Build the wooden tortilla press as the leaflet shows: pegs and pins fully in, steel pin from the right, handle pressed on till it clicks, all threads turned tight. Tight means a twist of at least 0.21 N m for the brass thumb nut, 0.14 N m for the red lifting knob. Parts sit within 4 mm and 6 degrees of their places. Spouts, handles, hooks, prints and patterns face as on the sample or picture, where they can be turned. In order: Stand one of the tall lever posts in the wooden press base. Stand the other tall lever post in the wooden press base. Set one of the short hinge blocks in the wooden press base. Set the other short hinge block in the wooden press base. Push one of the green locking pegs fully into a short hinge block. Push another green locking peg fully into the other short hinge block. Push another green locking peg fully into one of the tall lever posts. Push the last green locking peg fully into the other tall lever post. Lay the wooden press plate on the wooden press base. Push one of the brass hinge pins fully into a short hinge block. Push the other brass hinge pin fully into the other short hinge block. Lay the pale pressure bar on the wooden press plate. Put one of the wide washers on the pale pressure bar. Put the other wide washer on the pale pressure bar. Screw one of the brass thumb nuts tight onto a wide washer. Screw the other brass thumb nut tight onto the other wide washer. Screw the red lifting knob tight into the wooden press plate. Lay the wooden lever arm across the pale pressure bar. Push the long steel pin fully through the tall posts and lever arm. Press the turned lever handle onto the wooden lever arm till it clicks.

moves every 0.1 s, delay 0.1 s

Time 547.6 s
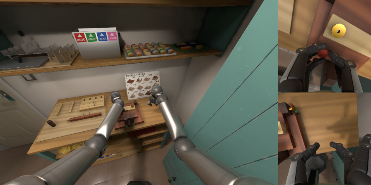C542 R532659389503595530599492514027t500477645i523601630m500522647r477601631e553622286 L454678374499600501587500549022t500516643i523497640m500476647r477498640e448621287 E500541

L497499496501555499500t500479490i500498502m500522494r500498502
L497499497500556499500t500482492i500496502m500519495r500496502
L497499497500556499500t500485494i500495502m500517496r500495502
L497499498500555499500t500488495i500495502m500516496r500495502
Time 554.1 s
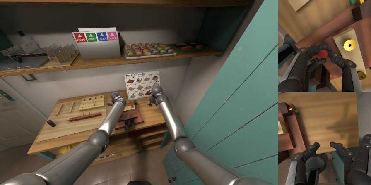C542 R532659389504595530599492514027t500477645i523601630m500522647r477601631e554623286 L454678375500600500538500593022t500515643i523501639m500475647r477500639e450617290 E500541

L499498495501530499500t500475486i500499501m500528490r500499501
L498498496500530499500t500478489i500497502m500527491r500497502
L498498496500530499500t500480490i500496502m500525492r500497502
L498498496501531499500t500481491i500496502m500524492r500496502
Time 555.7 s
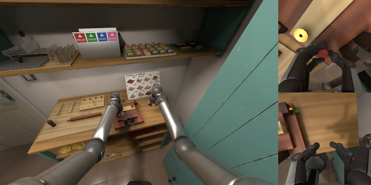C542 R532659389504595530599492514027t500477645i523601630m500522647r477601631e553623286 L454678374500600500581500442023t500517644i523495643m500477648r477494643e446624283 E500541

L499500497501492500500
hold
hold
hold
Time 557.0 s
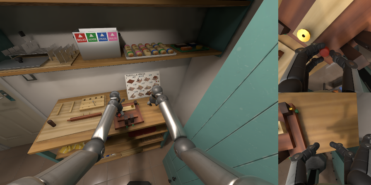C542 R532659390504595530599492514027t500477645i523601630m500522647r477601631e554622286 L454676374500600500584500446029t500522645i523493643m500476648r477492643e446624284 E500541

L500499499500464500500t500509499i500484503m500495499r500484503
L500499499500454501500t500508500i500486503m500498499r500487503
L500499498500450501500t500503501i500491502m500501500r500492502
L500498498500449500500m500502500r500496501
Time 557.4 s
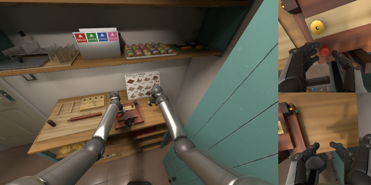C542 R532659390504595530599492514027t500477645i523601630m500522647r477601631e554623286 L454676374500600500600500499042t500530644i523477646m500471647r477477646e446623285 E500541

L501499498500449500500t500499500
L501499498499449500500r500498500
L501499498499449500500
L501498499500449501500
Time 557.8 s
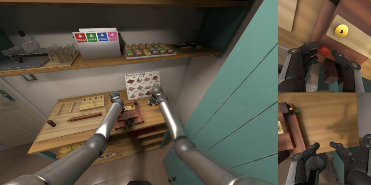C542 R532659390504595530599492514027t500477645i523601630m500522647r477601631e554623287 L454676374501600500572499570039t500529645i523474646m500472647r477474647e447621288 E500541

L501499499499449501500
L501498498499452500500e509488511
L500498498500471500500
L500499498500489500500
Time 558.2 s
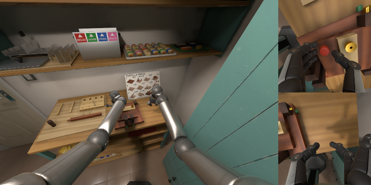C542 R532659389504595530599492514027t500477645i523601630m500522647r477601631e554623286 L454676374501600500509500600039t500529645i523474646m500472647r477473647e450616292 E500541

hold
hold
L495502500t500499500i500502500m500503499r500502500
L491505502t500495500i500505500m500506499r500505500
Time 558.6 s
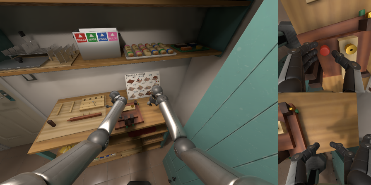C542 R532659389504595530599492514027t500477645i523601630m500522647r477601631e554623286 L454676374501600500505500600039t500529645i523474646m500472647r477473647e451616292 E500541

L493503501t500492500i500508500m500509500r500509500
L497500499t500489500i500510500m500511500r500511500
Lt500494500i500499500m500501500r500504500
Lt500494498i500502499m500503498r500501499
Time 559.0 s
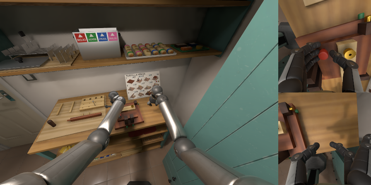C542 R532659389504595530599492514027t500477645i523601630m500522647r477601631e554623286 L452678375501600500505500600025t500521645i523482647m500479647r477482647e451615292 E500541

Lt500484492i500507497m500509496r500507496
Lt500480489i500511495m500512495r500510495
Lt500483491m500512496
Lt500481492i500508498m500516495r500513496
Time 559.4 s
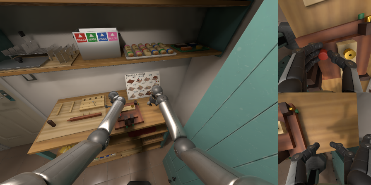C542 R532659389504595530599492514027t500477645i523601630m500522647r477601631e554622286 L452678375501600500505500600018t500515642i523489643m500479646r477483645e451615292 E500541

Lt500482492
hold
Li500502500m500517495
Lt500481492r500514496
hold
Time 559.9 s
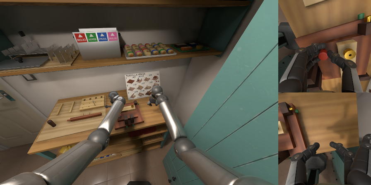C542 R532659389504595530599492514027t500477645i523601630m500522647r477601631e554623286 L452678375501600500506500600018t500515643i523495642m500480646r477483646e451615292 E500541

hold
L500499498500503500500t500480491i500502500m500518494r500515495
L500499499500505500500
L500499499501506500500
L500499498501506500500
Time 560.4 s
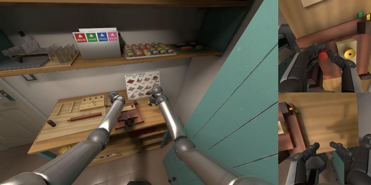C542 R532659389504595530599492514027t500477645i523601630m500522647r477601631e554623286 L452678375501600499510501599018t500515643i523496642m500480647r477483646e451615293 E500541

L500499498
hold
Lt500477488i500502499m500521493r500517494
Lt500480491i500500499m500519494r500515495
L500499498500501501500t500480490r500515494
L500499499500506501500t500479489i500500501m500520493r500516494
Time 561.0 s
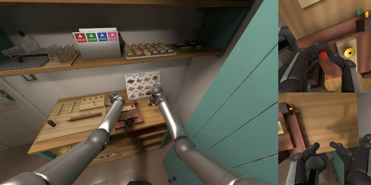C542 R532659390504595530599492514027t500477645i523601630m500522647r477601631e554623286 L452678375501600500514500599017t500515643i523498641m500480647r477484646e451616292 E500541

L500499499501511500500t500475487i500502500m500521492r500518493
L501499499501518499500t500477488i500501500m500520492r500516493
L501499500501523500500t500480490i500499500m500519493r500515494
L501499500501525500500t500477488i500500499m500520492r500516493
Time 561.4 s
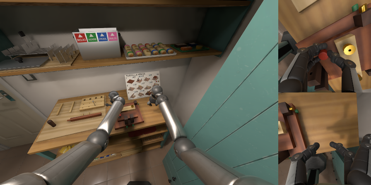C542 R532659389504595530599492514027t500477645i523601630m500522647r477601631e554623286 L452678375501600500530500595017t500515643i523498641m500480647r477484646e450617291 E500541

L501499500501526500500t500474486i500502499m500522491r500518493
L501499500501526500500t500471483i500504498m500524490r500520492
L501499499501525499500
L500499498500499500500
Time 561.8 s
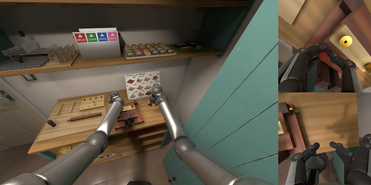C542 R532659389504595530599492514027t500477645i523601630m500522647r477601631e554623286 L452678376501600500563500578017t500515643i523500640m500480647r477484646e449618290 E500541

hold
hold
hold
L500499498
Lt500472484r500520491
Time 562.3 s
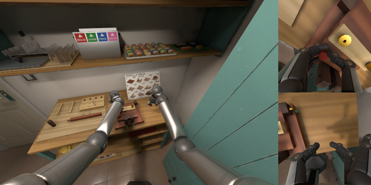C542 R532659389504595530599492514027t500477645i523601630m500522647r477601631e554623286 L452678376500600500563500578016t500514643i523501640m500481647r477484646e449618290 E500541

L500499498501502500500
L500499498501505500500t500473484
L501499499500507500500
L501499499500508500500
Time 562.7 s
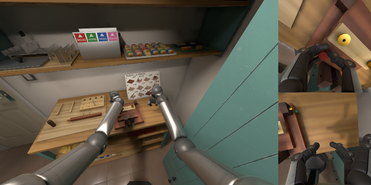C542 R532659389504595530599492514027t500477645i523601630m500522647r477601631e554623286 L452678376500600500567500575016t500514643i523501640m500481647r477484646e449618290 E500541

L500499498501506499500
L500499498
L500499498500501500500
hold
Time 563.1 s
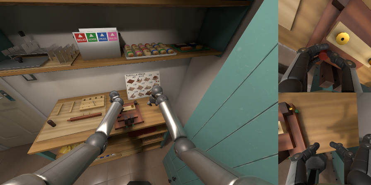C542 R532659389504595530599492514027t500477645i523601630m500522647r477601631e554623286 L453678376501600500571499571016t500514643i523501640m500481647r477484646e449619289 E500541

hold
L501499498501502500500
L503499499
L504499499501503500500
L505498499
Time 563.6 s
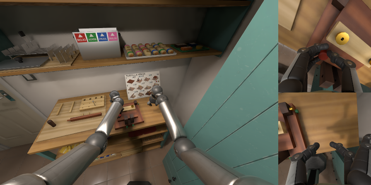C542 R532659389504595530599492514027t500477645i523601630m500522647r477601631e554623286 L453678376500600500571500570016t500514643i523501640m500481647r477484646e449618290 E500541

L506498499500503500500
L506498499
L504498499501502499500t500473485m500524490r500522491
hold
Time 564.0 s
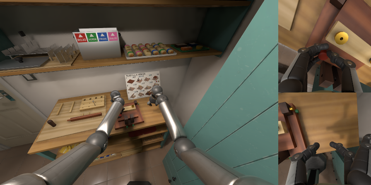C542 R532659389504595530599492514027t500477645i523601630m500522647r477601631e554623286 L454678377500600499573501569015t500514643i523501640m500481647r477483646e449618290 E500541

L503498499501502500500
hold
hold
L501499498500500500500t500475486m500525489
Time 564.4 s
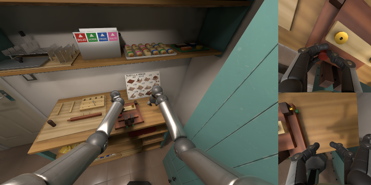C542 R532659390504595530599492514027t500477645i523601630m500522647r477601631e554623286 L454678377500600499573500568015t500513643i523501640m500481647r477483646e450618290 E500541

hold
hold
hold
Lt500478488m500521491r500519492
